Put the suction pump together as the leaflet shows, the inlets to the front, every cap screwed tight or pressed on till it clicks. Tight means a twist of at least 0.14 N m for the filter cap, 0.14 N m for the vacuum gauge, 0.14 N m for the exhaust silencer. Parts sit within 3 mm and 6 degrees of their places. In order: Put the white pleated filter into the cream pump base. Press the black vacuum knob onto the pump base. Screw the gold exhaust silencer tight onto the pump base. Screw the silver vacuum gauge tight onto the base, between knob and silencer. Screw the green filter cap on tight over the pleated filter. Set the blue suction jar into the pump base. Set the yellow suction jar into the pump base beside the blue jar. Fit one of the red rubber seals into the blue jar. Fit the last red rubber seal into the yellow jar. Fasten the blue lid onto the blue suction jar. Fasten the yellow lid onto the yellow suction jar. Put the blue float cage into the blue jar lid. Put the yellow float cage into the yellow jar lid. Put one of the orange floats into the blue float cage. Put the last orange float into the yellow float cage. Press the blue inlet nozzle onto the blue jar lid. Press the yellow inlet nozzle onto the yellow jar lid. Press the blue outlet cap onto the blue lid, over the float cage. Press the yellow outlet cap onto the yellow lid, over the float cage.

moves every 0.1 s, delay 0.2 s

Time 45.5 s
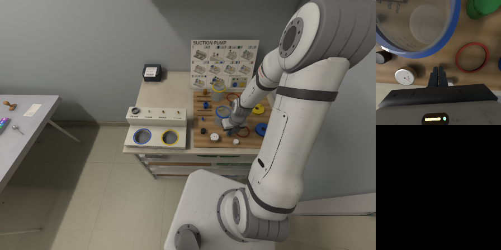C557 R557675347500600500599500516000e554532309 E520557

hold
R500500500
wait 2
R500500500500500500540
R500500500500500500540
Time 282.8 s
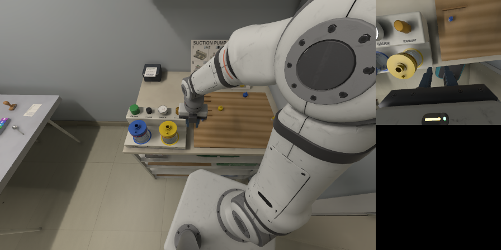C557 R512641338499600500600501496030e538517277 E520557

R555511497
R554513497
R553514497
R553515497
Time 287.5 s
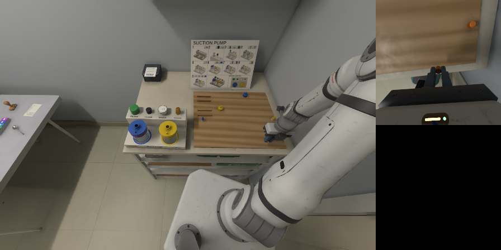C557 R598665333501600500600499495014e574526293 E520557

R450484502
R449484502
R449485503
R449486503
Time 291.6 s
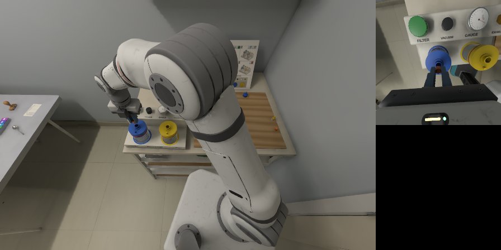C557 R439637341500600500600500495014e502534290 E520557

R500505500
R500505500
R500505500
R500505500
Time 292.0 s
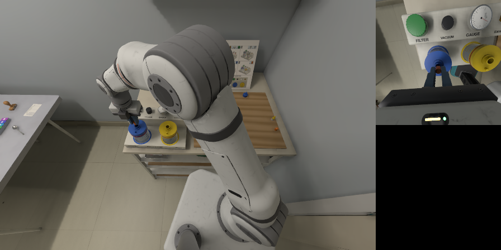C557 R439639341500600500600500495014e502534290 E520557

R500505500
R500505500
R500505500
R500505500
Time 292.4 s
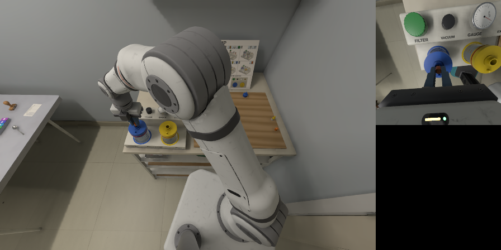C557 R439642340500600500600500495014e501535291 E520557

R500504500500500500516
R501503500
hold
R500500500
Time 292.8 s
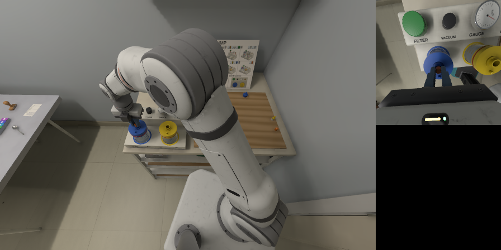C557 R439644341500600500600500495014e500536291 E520557

hold
hold
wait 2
R500493500
R502486500
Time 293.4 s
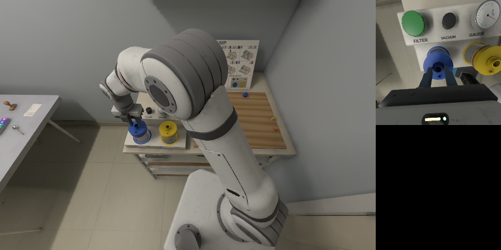C557 R439644341500600500600500495030e500536291 E520557

R513485500
R527488502
R540492503
R548496504
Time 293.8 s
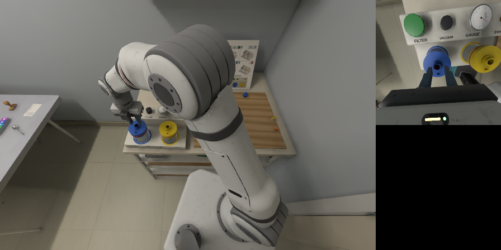C557 R441639341500600500600500495030e503533290 E520557

R552498504
R553498504
R554499503
R554500503
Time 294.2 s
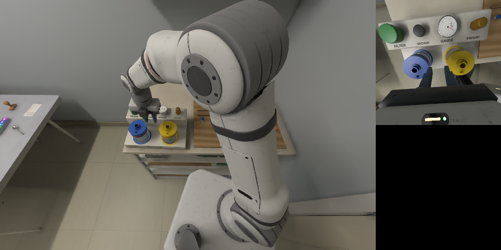C557 R464637343499600500600501495030e518525287 E520557

R553502504
R553503504500499499500
R553504504
R553506504
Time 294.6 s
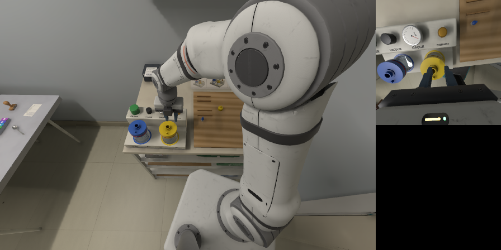C557 R487638345499600500600501495030e529521284 E520557

R553507504
R553508504
R552509504
R552511504
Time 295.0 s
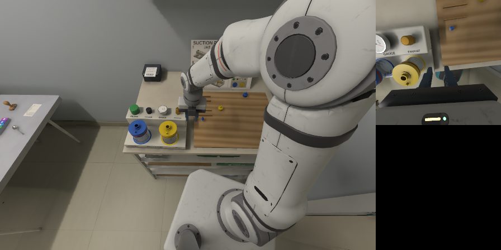C557 R508640346500600500600500496030e535520283 E520557

R552512505500500500500
R552512505
R553512504
R552512504
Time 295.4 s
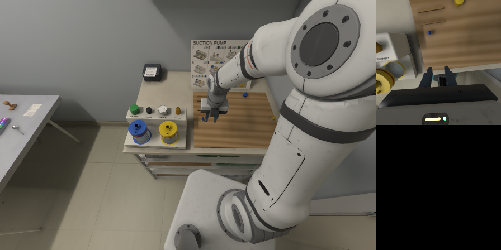C557 R534645349499600500600501495030e545520286 E520557

R552512505
R552513505
R553513505
R553513505
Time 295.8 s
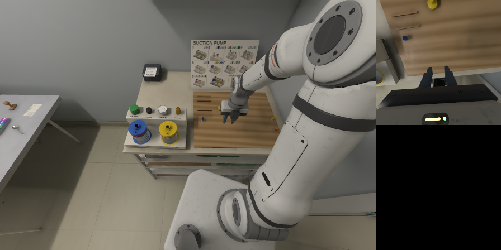C557 R554650350499600500600501495030e551521290 E520557

R552513505
R552513505
R552513505
R553513505
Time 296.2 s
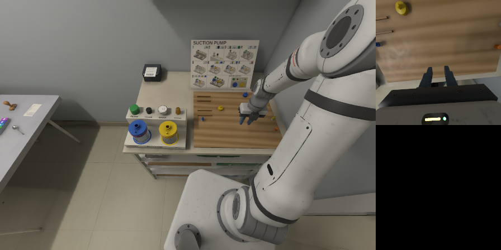C557 R577656352499600500600501495030e561525296 E520557

R553513505
R552513505
R551513505
R549513505
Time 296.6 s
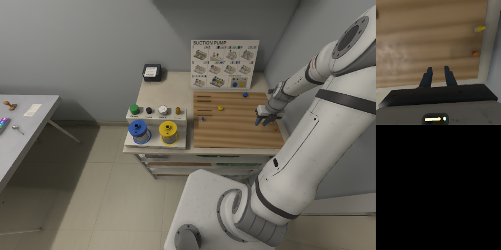C557 R602662354500600500600500495030e577532303 E520557

R543511504
R535509503
R524506502
R516504502
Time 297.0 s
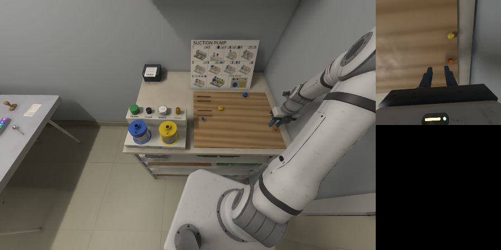C557 R620667356500600500600500495030e586538306 E520557

R508502501
R502500500500500500500
hold
hold
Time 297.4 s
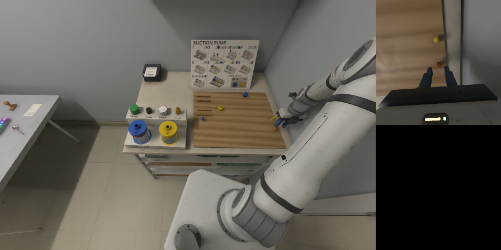C557 R628669357500600500600500496030e590541307 E520557

hold
R501505500
R501511500
R500514500
R500514500
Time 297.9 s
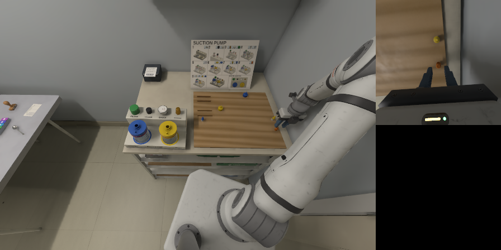C557 R628669357500600500600500496030e591542308 E520557

R500511500
R500509500
hold
R500501500
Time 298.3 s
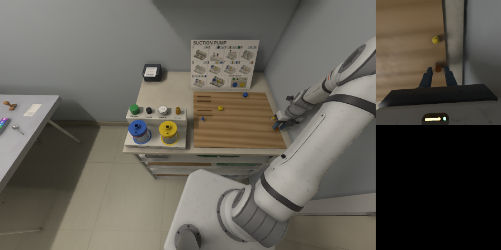C557 R628675357500600500600500496030e593545310 E520557

R500500500500500500470
hold
hold
hold
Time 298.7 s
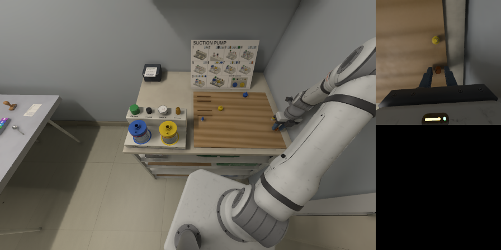C557 R628677357500600500600500496027e593546311 E520557

hold
hold
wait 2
R500492500
R498485500
